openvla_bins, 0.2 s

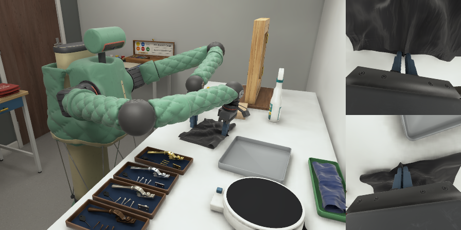R 243 83 1211, -9 89 44, -54 32 -78, 2. L 104 49 1295, 0 92 38, -66 29 -69, 11. Base. Camera 558, 0 -92 -39

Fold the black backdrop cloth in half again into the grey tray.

128 128 128 128 128 128 0 129 127 128 127 127 129 12 128 128 128
